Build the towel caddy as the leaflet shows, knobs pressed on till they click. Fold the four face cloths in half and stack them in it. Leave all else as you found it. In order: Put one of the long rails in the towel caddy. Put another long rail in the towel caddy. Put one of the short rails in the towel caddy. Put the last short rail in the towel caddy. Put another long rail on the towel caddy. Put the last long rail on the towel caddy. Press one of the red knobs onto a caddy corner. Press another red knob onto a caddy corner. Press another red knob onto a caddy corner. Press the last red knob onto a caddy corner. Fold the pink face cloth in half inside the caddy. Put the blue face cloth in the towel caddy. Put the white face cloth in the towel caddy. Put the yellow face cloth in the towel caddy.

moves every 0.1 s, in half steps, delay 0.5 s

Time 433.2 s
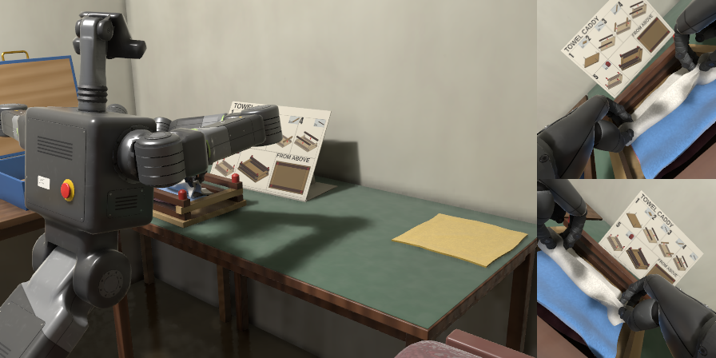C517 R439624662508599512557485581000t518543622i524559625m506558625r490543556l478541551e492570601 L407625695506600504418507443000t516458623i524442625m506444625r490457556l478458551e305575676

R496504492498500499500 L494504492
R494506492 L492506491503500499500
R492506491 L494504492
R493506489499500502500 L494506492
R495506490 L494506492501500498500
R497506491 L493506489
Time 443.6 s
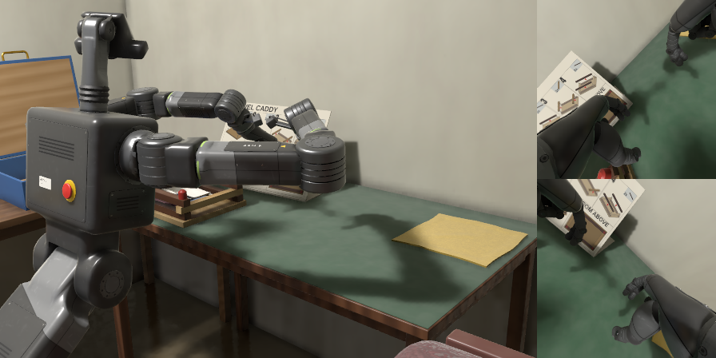C517 R530613617500600500557501582060t515510625i524584625m507584626r490541566l479539559e519573519 L496613650499600500418499442060t515491624i524415625m507416625r490460566l478461560e404567676

R553546479503500499500 L553546479e541530444
R537540484 L538540487501500496500
R522526490503500497500 L522528490
R508512494 L508514496
R501502498501500498500
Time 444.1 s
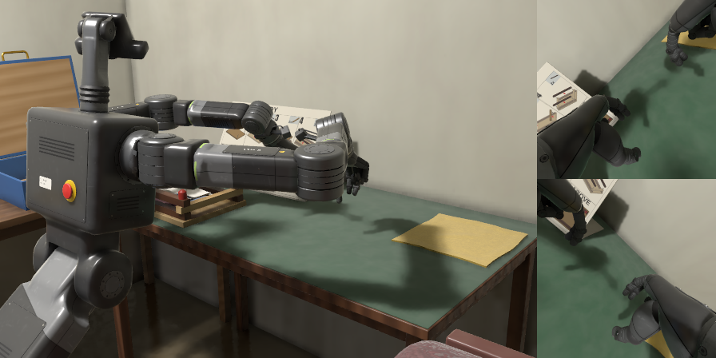C517 R548621610500600500557500582060t515510625i524584625m507584626r490541566l479539559e518575513 L514621643499600500419500442060t515491624i524415625m507416625r490460566l478461560e419570663

hold
hold
hold
hold
hold
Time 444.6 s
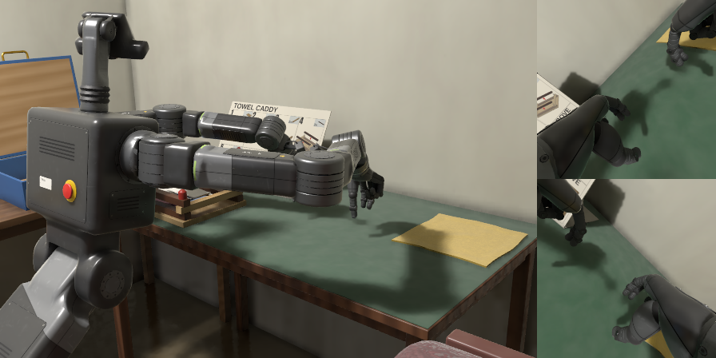C517 R555629607501600502557498582060t515510625i524584625m507584626r490541566l479539559e517578511 L522629641501600501419501442060t515491624i524415625m507416625r490460566l478461560e425576654

R495496503 L494496500
hold
R495496503
hold
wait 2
B501497500
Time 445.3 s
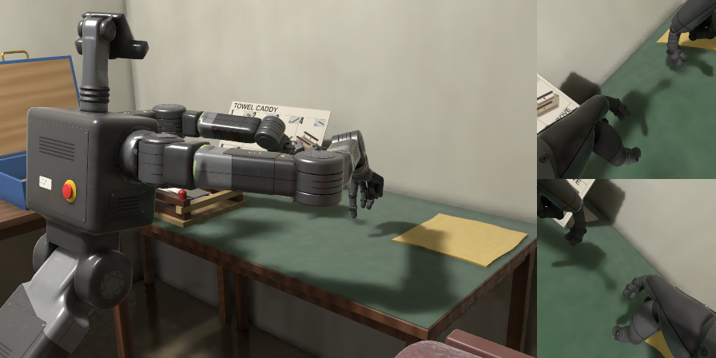C517 R555629607501600502557498582060t515510625i524584625m507584626r490541566l479539559e517578511 L521629640501600501419502442060t515491624i524415625m507416625r490460566l478461560e425576654

B504490500
B508480500
B512471500
B514464500
B517458500
B519452500
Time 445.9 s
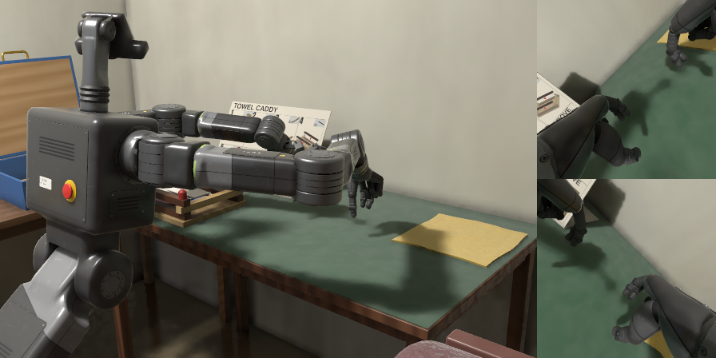C517 R555629607501600502557498582060t515510625i524584625m507584626r490541566l479539559e518578511 L522629640501600501419502442060t515491624i524415625m507416625r490460566l478461560e426576654

B521448500
L497498501 B522445500
B524442500
B523442500
B522443499
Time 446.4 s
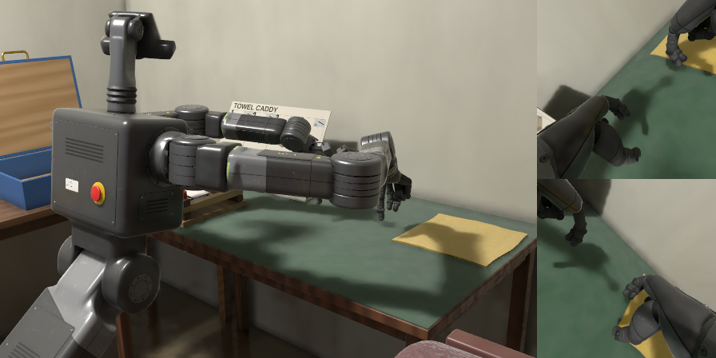C517 R575629601501600502557498582060t515510625i524584625m507584626r490541566l479539559e534578506 L541629634501600501419502442060t515491624i524415625m507416625r490460566l478461560e442576648

B522445499
B521449500
B519453500
B516460500
B513467500
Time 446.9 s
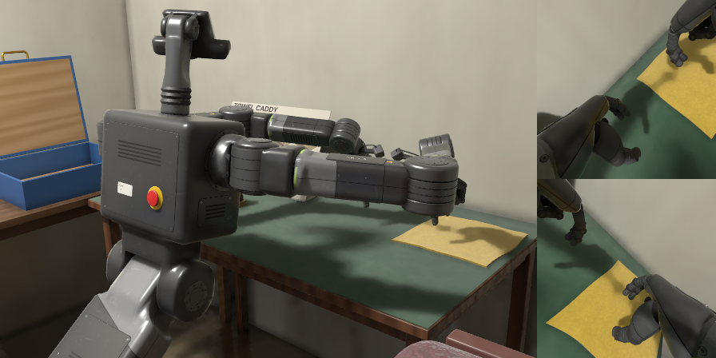C517 R606629590501600502557498582060t515510625i524584625m507584626r490541566l479539559e565578495 L572629623501600501419501442060t515491624i524415625m507416625r490460566l478461560e473576637

B510475500
B507484500
B503492500
hold
hold
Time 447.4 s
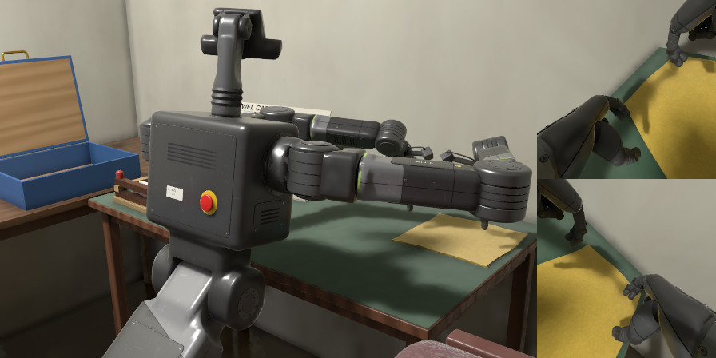C517 R632629581501600502557498582060t515510625i524584625m507584626r490541566l479539559e592578485 L598629614501600501419501442060t515491624i524415625m507416625r490460566l478461560e500576628

hold
hold
hold
hold
hold
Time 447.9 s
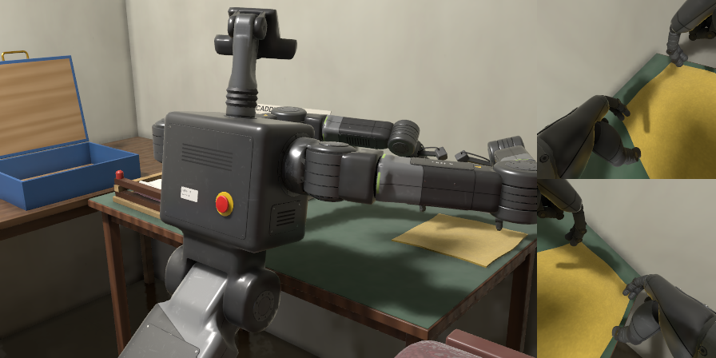C517 R638629579501600502557498582060t515510625i524584625m507584626r490541566l479539559e600578482 L604629612501600501419502442060t515491624i524415625m507416625r490460566l478461560e508576626

R496504501 L496504501
R497512501 L497512501
R497520501 L497522501
R499524502 L497526501
R497528501 L497528501
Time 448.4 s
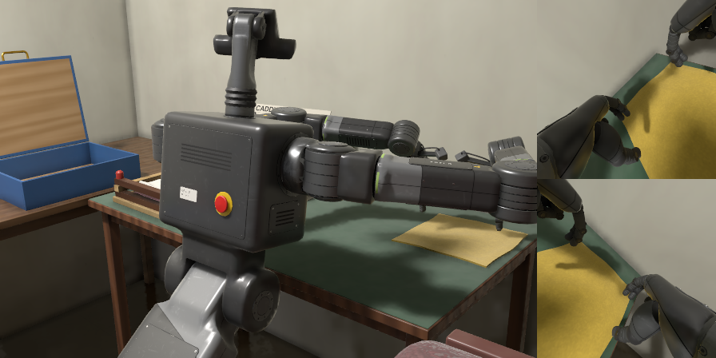C517 R638629578501600502557498582060t515510625i524584625m507584626r490541566l479539559e600578482 L604629612501600501419501442060t515491624i524415625m507416625r490460566l478461560e508576625

R497530501 L497528501e501534492
R497528501498500499500 L497530501e501536492
R497526501 L496528501
R497522501 L497520501500500500500
R497514501 L497514501
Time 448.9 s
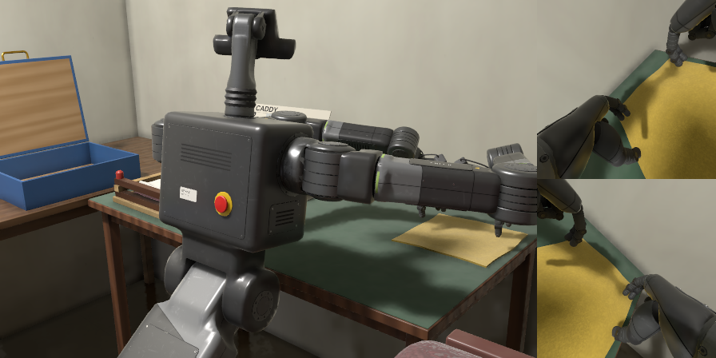C517 R638634579501600502557498582060t515510625i524584625m507584626r490541566l479539559e600579483 L604634612501600501419501442060t515491624i524415625m507416625r490460566l478461560e508578625

hold
hold
hold
R498498499 L496498499
R498502499 L498502499
